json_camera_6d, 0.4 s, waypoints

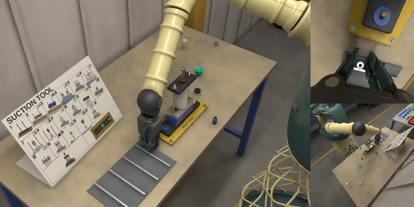R -20 157 1330, 0 72 69, 79 43 -44, 28. Base. Camera 1058, 1 -72 -69
{"arm": {"position": [-0.020, 0.157, 1.330], "rotation": [0.610, -0.549, 0.571, 0.792, 0.426, -0.437], "gripper": 0.028}, "base": [0.000, 0.000, 0.000]}

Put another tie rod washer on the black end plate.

{"arm": {"position": [-0.019, 0.157, 1.331], "rotation": [0.610, -0.549, 0.571, 0.792, 0.425, -0.437], "gripper": 0.015}, "base": [0.000, 0.000, 0.000]}
